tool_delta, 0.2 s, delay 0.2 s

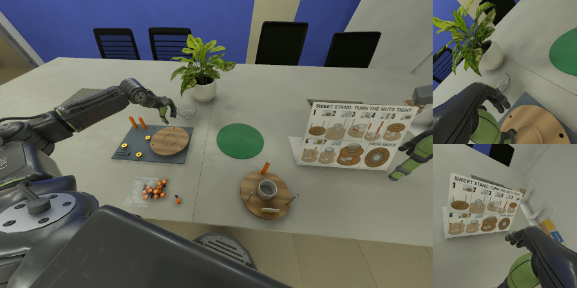R 439 289 185, -1 100 0, 77 1 64, 96, tips 15 -12 123, 21 106 124, 4 106 125, -13 107 122, -28 104 102. L -221 451 531, 0 100 0, -34 0 -94, 36, tips 15 -21 124, 24 -73 125, 7 -72 125, -10 -40 66, -22 -39 60. Base. Head 20 50. Camera 624, 0 77 64, 100 0 0

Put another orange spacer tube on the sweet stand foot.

R500500500500500500500t500500500 L377487511500500458501t500500500i500499500m500500500r500500500l500500500 B500500500
